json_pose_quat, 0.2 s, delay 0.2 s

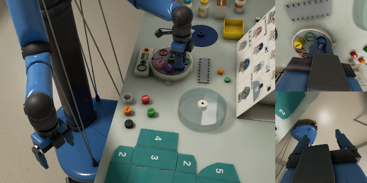R 411 -442 144, 0 0 -100, 0 -100 0, 94. L 424 173 69, 0 0 -100, 26 -97 0, 27. Base. Camera 1046 -717 1113, -47 48 -75, 75 66 -5
{"right": {"position": [0.411, -0.442, 0.144], "rotation": [0.000, -1.000, 0.000, 0.000], "gripper": 0.094}, "left": {"position": [0.424, 0.173, 0.069], "rotation": [0.000, 0.992, 0.130, 0.000], "gripper": 0.027}, "base": [0.000, 0.000, 0.000]}

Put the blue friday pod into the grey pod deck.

{"right": {"position": [0.412, -0.442, 0.144]}, "left": {"position": [0.423, 0.173, 0.060], "rotation": [0.001, 0.992, 0.130, 0.000], "gripper": 0.023}}
